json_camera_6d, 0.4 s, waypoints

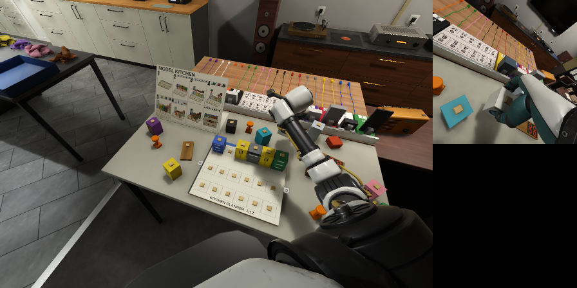R 317 -94 794, 0 64 77, 58 -63 52, 45, tips 15 18 124, 24 78 125, 6 78 125, -10 42 56, -22 42 51. Base. Head -24 50. Camera 695, 0 -64 -77
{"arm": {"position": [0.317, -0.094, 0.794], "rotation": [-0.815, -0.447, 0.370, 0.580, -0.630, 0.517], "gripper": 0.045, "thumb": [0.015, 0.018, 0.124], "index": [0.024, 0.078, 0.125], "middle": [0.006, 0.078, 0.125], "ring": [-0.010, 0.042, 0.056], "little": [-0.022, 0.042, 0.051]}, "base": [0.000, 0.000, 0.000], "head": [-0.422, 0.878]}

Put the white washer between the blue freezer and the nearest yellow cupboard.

{"arm": {"position": [0.225, -0.100, 0.752], "rotation": [-0.862, -0.391, 0.324, 0.507, -0.666, 0.547], "gripper": 0.030, "thumb": [0.018, 0.051, 0.114], "index": [0.022, 0.061, 0.122], "middle": [0.006, 0.062, 0.121], "ring": [-0.011, 0.042, 0.056], "little": [-0.022, 0.042, 0.051]}, "base": [0.000, 0.000, 0.000], "head": [-0.422, 0.878]}
